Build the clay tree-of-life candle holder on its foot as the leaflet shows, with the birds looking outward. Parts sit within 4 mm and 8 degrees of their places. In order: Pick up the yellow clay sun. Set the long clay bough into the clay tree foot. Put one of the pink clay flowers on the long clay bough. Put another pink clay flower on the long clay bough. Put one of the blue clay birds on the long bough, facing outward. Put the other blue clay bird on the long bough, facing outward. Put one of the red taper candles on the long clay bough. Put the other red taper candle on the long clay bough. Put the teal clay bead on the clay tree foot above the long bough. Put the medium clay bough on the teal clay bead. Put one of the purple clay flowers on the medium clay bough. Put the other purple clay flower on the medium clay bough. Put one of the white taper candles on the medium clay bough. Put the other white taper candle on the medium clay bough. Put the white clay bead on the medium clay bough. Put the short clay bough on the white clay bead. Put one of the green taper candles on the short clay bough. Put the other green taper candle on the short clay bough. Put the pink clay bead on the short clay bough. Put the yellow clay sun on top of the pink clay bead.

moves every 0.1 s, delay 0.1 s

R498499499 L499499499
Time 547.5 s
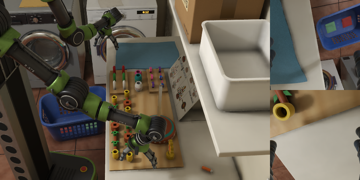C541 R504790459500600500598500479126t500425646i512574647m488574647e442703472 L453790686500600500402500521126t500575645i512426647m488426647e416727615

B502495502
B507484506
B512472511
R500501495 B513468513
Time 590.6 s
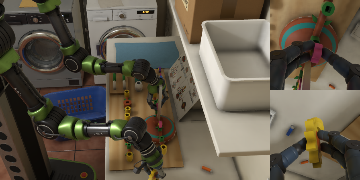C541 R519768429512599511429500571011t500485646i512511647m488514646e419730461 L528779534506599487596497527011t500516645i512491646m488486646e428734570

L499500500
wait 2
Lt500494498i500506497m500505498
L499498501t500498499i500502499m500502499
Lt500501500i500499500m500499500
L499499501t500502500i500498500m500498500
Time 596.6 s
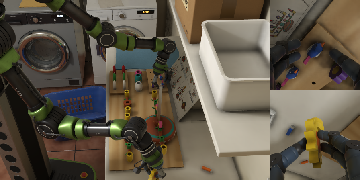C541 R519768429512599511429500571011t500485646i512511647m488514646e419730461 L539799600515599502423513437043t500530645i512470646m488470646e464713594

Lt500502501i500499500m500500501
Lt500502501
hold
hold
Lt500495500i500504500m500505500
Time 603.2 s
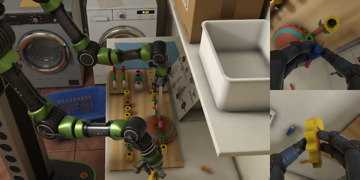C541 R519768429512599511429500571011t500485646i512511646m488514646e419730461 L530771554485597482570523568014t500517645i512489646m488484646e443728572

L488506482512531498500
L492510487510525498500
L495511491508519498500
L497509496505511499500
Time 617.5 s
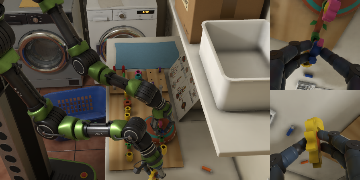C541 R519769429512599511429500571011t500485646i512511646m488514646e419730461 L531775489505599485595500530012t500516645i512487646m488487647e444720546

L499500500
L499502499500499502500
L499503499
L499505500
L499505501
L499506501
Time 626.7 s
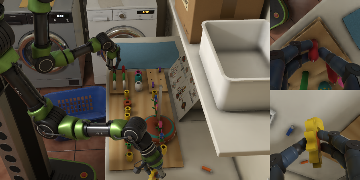C541 R519768429512599511429500571011t500485646i512511646m488514646e419730461 L469794631500600500564500577007t500513646i512488647m488489648e385737572

Lt500490495i500505497m500508496
Lt500492497i500504498m500506498
L499498501i500505498
L499492500
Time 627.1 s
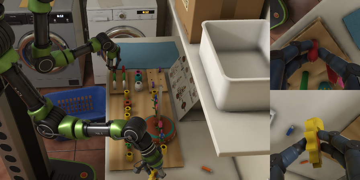C541 R519768429512599511429500571011t500485646i512511646m488514646e419730461 L469794631500600500564500577005t500511645i512488646m488489647e385737572

L499483500m500507497
L500473499500501500500
L501466495500502500500i500506498
L506462485500505501500
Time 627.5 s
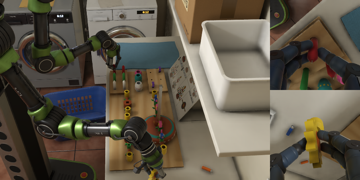C541 R519768429512599511429500571011t500485646i512511646m488514646e419730461 L469789631500600500564500577005t500511645i512488646m488489647e385737572

L511459474500507501500t500492497
L515459461499510501500
L517461452499511501500i500506497m500508497
L519464446499512501500t500491496i500507497
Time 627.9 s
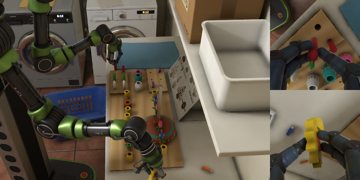C541 R519768429512599511429500571011t500485646i512511646m488514646e419730461 L473776623499600500570500571005t500511645i512488646m488490647e384737575

L519467442499512501500
L519470439499512501500
L518472437498512501500
L518475436498513501500
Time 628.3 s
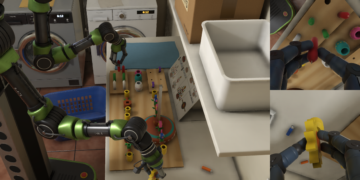C541 R519768429511599511429500571011t500485646i512511646m488514646e419730461 L480766604498600501579501561005t500511645i512489646m488490647e387738580

L518477435498513501500
L518480434498513501500
L518481433499512501500
L518484433499512501500
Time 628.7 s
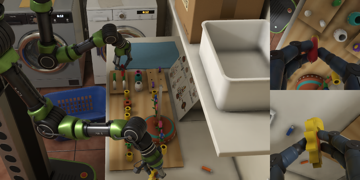C541 R519768429512599511429500571011t500485646i512511646m488514646e419730461 L486758583497600500587502549005t500511645i512489646m488490647e395739582

L518485432499513501500
L518487432498513500500
L519489432498513500500
L519491432498513500500
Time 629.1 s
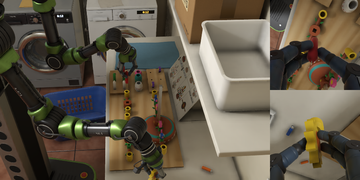C541 R519768429511599511429500571011t500485646i512511646m488514646e419730461 L492754561497600500593503537005t500511645i512489646m488490647e407738579

L520492432499513500500
L520494432499513500500
L521496433499513500500
L522498433498513500500
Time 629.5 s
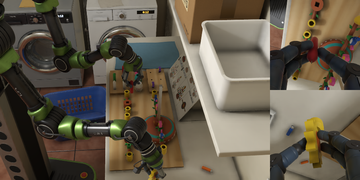C541 R519768429512599511429500571011t500485646i512511646m488514646e419730461 L499752540496600500597504523005t500511645i512489646m488490647e419736571

L523499434498513500500
L525501434499514500500
L526502435499514499500
L527505435499514499500
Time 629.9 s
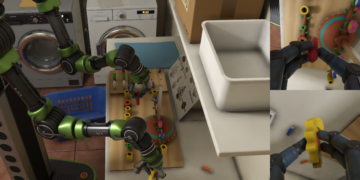C541 R519768429512599511429500571011t500485646i512511646m488514646e419730461 L507752518496600500600504508005t500511645i512489646m488490647e429732560

L528506437499513499500
L530509438499513499500
L532511440499513499500
L533514441499514499500
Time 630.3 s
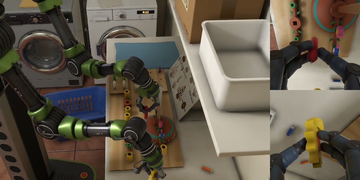C541 R519769429512599511429500571011t500485646i512511646m488514646e419730461 L516754497496600501600504493005t500511645i512489646m488490647e439724549

L534516444499514498500
L533518450499513498500
L531520457499511498500
L523521470499509499500
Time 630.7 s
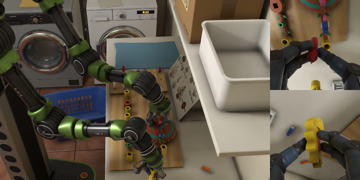C541 R519769429512599511429500571011t500485646i512511646m488514646e419730461 L527760479497600502598504478005t500511645i512489646m488490647e449713538

L514519483499506499500
L506513494
L502507499
hold
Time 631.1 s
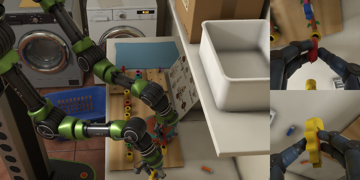C541 R519769429512599511429500571011t500485646i512511646m488514646e419730461 L532766472497600502596503472005t500511645i512489646m488490647e452708535

L500500502499500499500
hold
hold
hold
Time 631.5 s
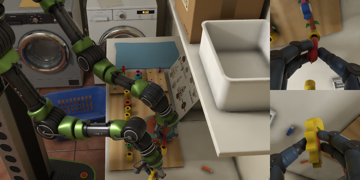C541 R519769429512599511429500571011t500485646i512511646m488514646e419730461 L533766472498600501596502472005t500511645i512489646m488490647e452708535

L499500502
L499502502500500502500
L499504501
L499505501500500502500
L499506501
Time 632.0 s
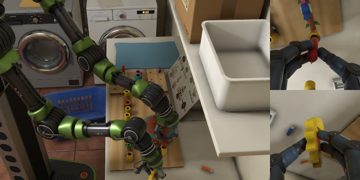C541 R519768429512599511429500571011t500485646i512511646m488514646e419730461 L533767472496600501596504472005t500511645i512489646m488490647e453707535

L499506502
L499506502
L499506502499500500500
L499507502
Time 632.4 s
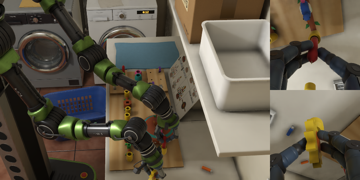C541 R519769429512599511429500571011t500485646i512511646m488514646e419730461 L533769472496600501596504472005t500511645i512489646m488490647e453707535

L499507502
L499507502
L499506501
L499505501
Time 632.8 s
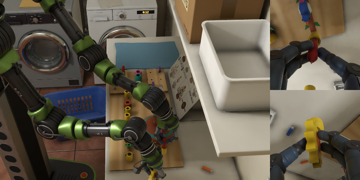C541 R519769429512599511429500571011t500485646i512511646m488514646e419730461 L533772472496600500596504472005t500511645i512489646m488490647e453707535

hold
hold
hold
hold
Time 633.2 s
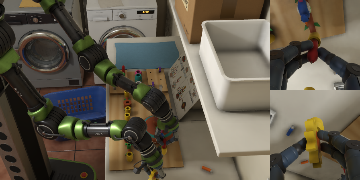C541 R519769429512599511429500571011t500485646i512511646m488514646e419730461 L533773472496600500596504472005t500511645i512489646m488490647e454706534

L498499502
Lt500494498i500506498m500507497
Lt500498499i500502499m500502499
L499498501t500501500i500499500m500499500
Lt500502500i500498500m500498500
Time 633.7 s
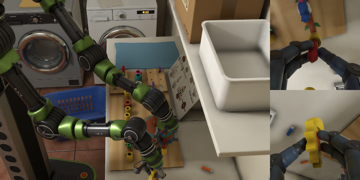C541 R519769429512599511429500571011t500485646i512511646m488514646e419730461 L533773472496600500596504472007t500512645i512488646m488489647e453707535

L499499501t500503500i500497500m500497500
Lt500504500i500496500m500496500
Lt500512500i500486500m500486500
Lt500515500i500486500m500484500
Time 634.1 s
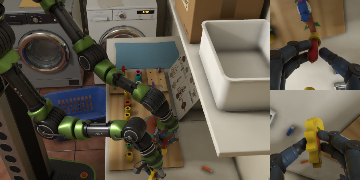C541 R519769429512599511429500571011t500485646i512511646m488514646e419730461 L533773472496600500596504472018t500518645i512482646m488483647e453706534

L499497502m500488500
L499490502
L498483502
L497475503500499500500
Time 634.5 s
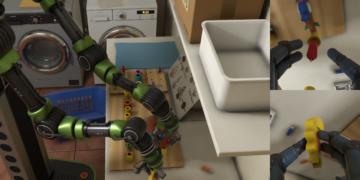C541 R519769429512599511429500571011t500485646i512511646m488514646e419730461 L533771472496600500596504472041t500530645i512472646m488471647e453707535

L495472506500498500500
L489472515500496499500
L481477526500494499500
L473484540500491499500
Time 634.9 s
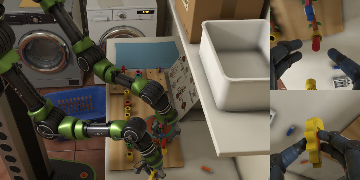C541 R519769429511599511429500571011t500485646i512511646m488514646e419730461 L530763476497600500597503475041t500530645i512471646m488471647e450712538

L467489550500489499500
L464494558500487499500
L463498562501486499500
L464501564501486499500
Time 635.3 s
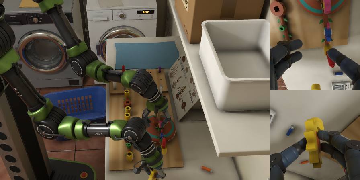C541 R519768429512599511429500571011t500485646i512511646m488514646e419730461 L520760492498600499599501488041t500530645i512471646m488471647e438724549

L465503564501486499500
L467505565500487499500
L469507566500487500500
L471508567500487500500
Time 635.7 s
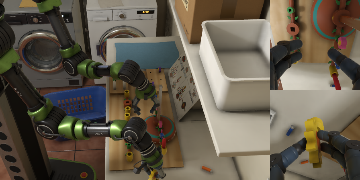C541 R519769429512599511429500571011t500485646i512511646m488514646e419730461 L509762513500600499600500503041t500530645i512471646m488471647e426733562

L472508568501486500500
L474508568501486499500
L475509568501486499500
L477510568500487500500
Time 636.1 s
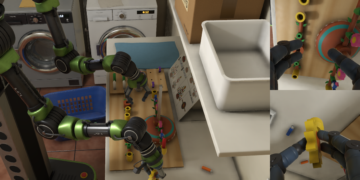C541 R519768429512599511429500571011t500485646i512511646m488514646e419730461 L501764534501600499598499518041t500530645i512471646m488471647e413738574

L479510568500487500500
L480511568500487500500
L482511568501486500500
L483512569501486500500
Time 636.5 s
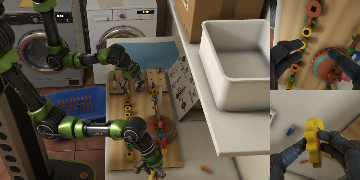C541 R519768429512599511429500571011t500485646i512511646m488514646e419730461 L495768556501600498595499532041t500530645i512471646m488471647e401739581

L484512569501486500500
L486512569501487500500
L487512569501487500500
L488513569501487500500
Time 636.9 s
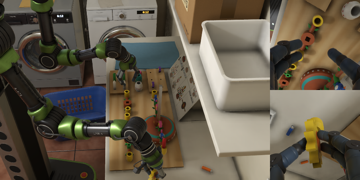C541 R519768429512599511429500571011t500485646i512511646m488514646e419730461 L491772578501600498589500546041t500530645i512471646m488471647e392738583

L489514570501487500500
L490514570501487500500
L490514570501486500500
L491515570501486500500
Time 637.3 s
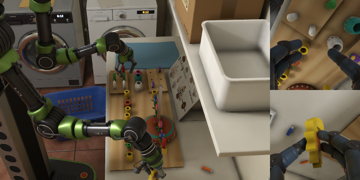C541 R519768429512599511429500571011t500485646i512511646m488514646e419730461 L488776601501600499581500559041t500530645i512471646m488471647e389738580

L491515570502487500500
L491516568502487501500
L491515563502488501500
L491513552501490501500
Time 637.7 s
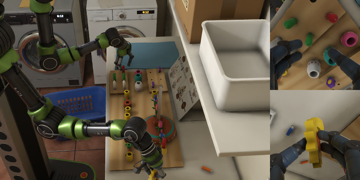C541 R519768429512599511429500571011t500485646i512511646m488514646e419730461 L485782622500600499571500570041t500530645i512471646m488471647e393738578

L492510540501492501500
L495506524
hold
L498500504
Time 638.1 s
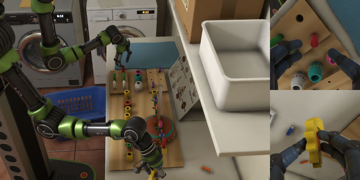C541 R519768429512599511429500571011t500485646i512511646m488514646e419730461 L483784632500600500566500575041t500530645i512471646m488471647e396739579

hold
hold
L499508500t500496500i500504500m500505499
L500516500501500499500t500495500m500506499
L500523499i500504500m500505500
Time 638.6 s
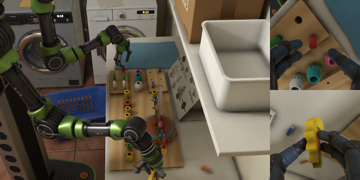C541 R519768429512599511429500571011t500485646i512511646m488514646e419730461 L483785633500600500566500575038t500528645i512473646m488473647e395739579

L500525499t500495500i500504500m500504500
L499520500t500499500i500500501m500499500
L499515500t500496499i500502499m500502499
Lt500498500i500503500m500502500
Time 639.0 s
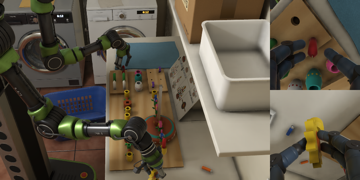C541 R519768429512599511429500571011t500485646i512511646m488514646e419730461 L483793632500600501566499575030t500524645i512476647m488477646e395739579

Lt500497500i500502500
Lt500495498i500504499m500504499
Lt500501500i500501500m500501500
Lt500502501
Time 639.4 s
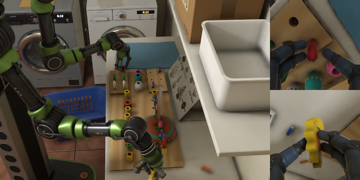C541 R519768429512599511429500571011t500485646i512511646m488514646e419730461 L483794632500600501566499575025t500522645i512479646m488479646e395739579

Lm500499501
Lt500497501i500504501m500504501
Lt500495500
Lt500495500i500505500m500505500
Lt500495500i500506500m500506500
Lt500495500i500506500m500506500
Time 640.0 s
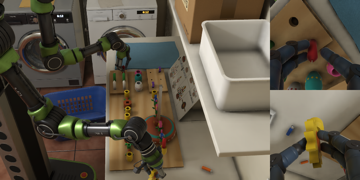C541 R519768429512599511429500571011t500485646i512511646m488514646e419730461 L483794632500600501566499575015t500517646i512484647m488485647e395739579

Lt500495500i500505500m500506500
Lt500495500i500506500m500506500
Lt500500499i500501500m500503500
Lt500496498i500503498m500503498
Lt500492496i500506497m500506497
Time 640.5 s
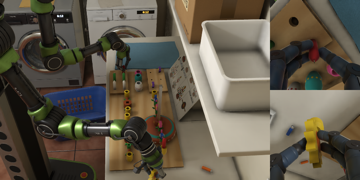C541 R519768429512599511429500571011t500485646i512511646m488514646e419730461 L483794632500600501566499575008t500514646i512488647m488489648e395739579

Lt500489496i500508497m500507497
Lm500507497
L499495500
L499487500t500492497i500507497
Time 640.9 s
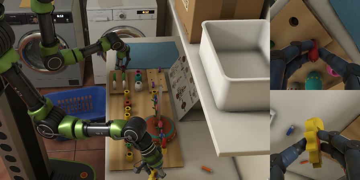C541 R519768429512599511429500571011t500485646i512511646m488514646e419730461 L483794632500600501566499575005t500512645i512489647m488490647e395739579

L499479500
L500475499
L504475493500501500500
L511477483500502501500
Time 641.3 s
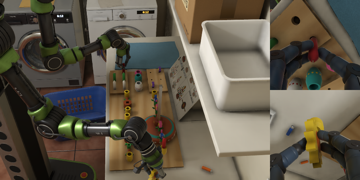C541 R519768429512599511429500571011t500485646i512511646m488514646e419730461 L483788632500600501566499575005t500512645i512489646m488490647e395739579

L519477469500504501500
L527477456501505502500
L533476447501506502500
L537476443500506501500
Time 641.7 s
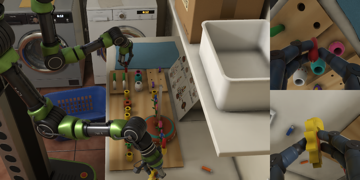C541 R519768429512599511429500571011t500485646i512511646m488514646e419730461 L490781622499600502569499572005t500512645i512489646m488490647e398739581

L536478444499506501500
L532480449499506501500
L529483453499505501500
L527484454499505500500
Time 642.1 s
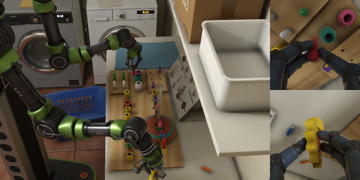C541 R519768429511599511429500571011t500485646i512511646m488514646e419730461 L501774605498600502574500567005t500512645i512489646m488490647e407738582

L530484452499505500500
L533483447498506500500
L536483443498507500500
L538483440498507500500
